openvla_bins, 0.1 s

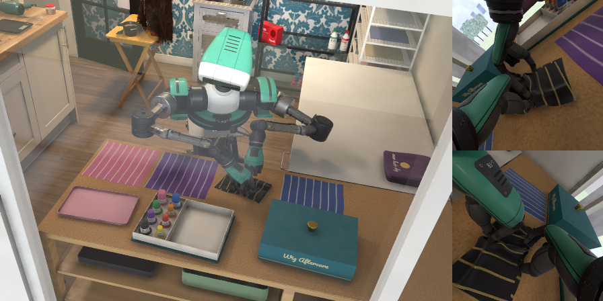R 60 153 1774, -4 77 63, 93 26 -25, 44, tips 15 17 125, 24 77 126, 6 76 125, -10 41 66, -21 39 60. L 91 113 1847, -8 84 54, 13 -53 84, 0, tips 15 -42 125, 27 -48 125, 5 -49 126, -10 -43 56, -22 -42 51. Base. Camera 1993, 7 -80 -59

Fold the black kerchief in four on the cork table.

128 129 127 128 128 128 118 128 128 128 128 128 128 128 128 128 128 128 128 128 128 128 128 128 128 128 128 128 0 128 128 128 128 128 128 128 128 128 128 128 128 128 128 128 128 128 128
